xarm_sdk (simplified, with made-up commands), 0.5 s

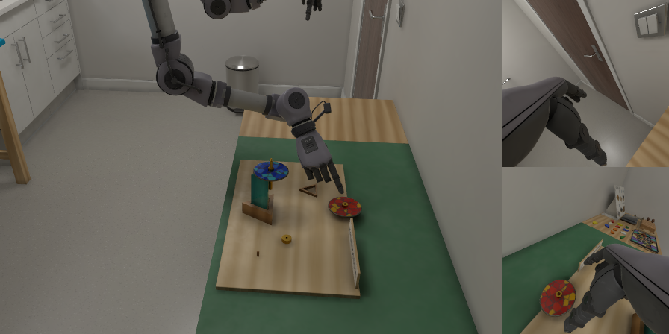R 486 -394 125, 37 6 -93, 8 -100 -3, 71, tips 15 -12 123, 26 104 125, 5 43 74, -11 40 66, -27 38 60. L 584 422 336, 7 2 -100, -48 -87 -5, 96, tips 15 12 123, 26 -105 124, 5 -106 125, -16 -106 122, -40 -102 103. Base. Camera 177 -1472 862, 8 84 -54, 100 -9 0
right.set_servo_cartesian([486.2, -394.1, 124.6, -178.2, -21.8, 3.9])
right.set_gripper_position(627)
right.move_thumb(15.2, -12.1, 123.0)
right.move_index(25.8, 104.0, 124.9)
right.move_middle(5.0, 43.4, 74.2)
right.move_ring(-11.3, 40.3, 65.8)
right.move_little(-27.0, 37.6, 59.5)
left.set_servo_cartesian([583.6, 422.3, 336.0, -177.0, -2.9, -29.1])
left.set_gripper_position(850)
left.move_thumb(15.0, 12.0, 123.1)
left.move_index(25.9, -105.4, 124.4)
left.move_middle(5.0, -106.2, 125.3)
left.move_ring(-16.1, -106.3, 121.7)
left.move_little(-39.7, -102.0, 103.2)
base.move(0.0, 0.0, 0.0)

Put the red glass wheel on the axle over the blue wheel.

right.set_servo_cartesian([529.7, -388.8, 62.9, -178.4, -22.0, 6.2])
right.set_gripper_position(625)
right.move_thumb(14.8, -11.7, 123.5)
right.move_index(25.5, 104.1, 124.9)
right.move_middle(5.0, 43.4, 74.3)
right.move_ring(-11.5, 40.3, 65.9)
right.move_little(-27.3, 37.5, 58.9)
left.set_servo_cartesian([583.9, 422.3, 336.2, -177.1, -2.9, -29.1])
base.move(0.0, -0.1, 0.0)
